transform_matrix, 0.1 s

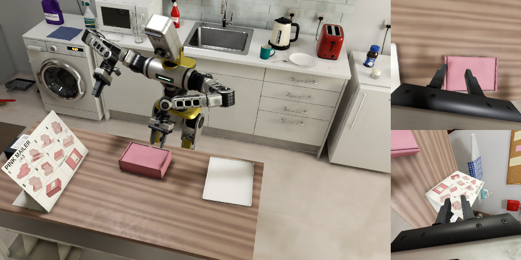R 461 -191 347, 81 7 -58, 58 6 81, 24. L 494 186 201, 41 -1 -91, 0 -100 0, 44. Base. Camera 1534 887 1373, -68 -33 -65, -45 89 3
right matrix: -0.092 0.582 0.808 0.461 0.996 0.058 0.072 -0.191 -0.005 0.811 -0.585 0.347; gripper: 0.024
left matrix: 0.913 -0.005 0.408 0.494 -0.003 -1.000 -0.005 0.186 0.408 0.004 -0.913 0.201; gripper: 0.044
base: 0.000 0.000 0.000

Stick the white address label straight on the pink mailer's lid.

right matrix: -0.085 0.552 0.829 0.486 0.996 0.051 0.068 -0.251 -0.005 0.832 -0.555 0.343
left matrix: 0.913 -0.004 0.408 0.495 -0.003 -1.000 -0.005 0.185 0.408 0.003 -0.913 0.201
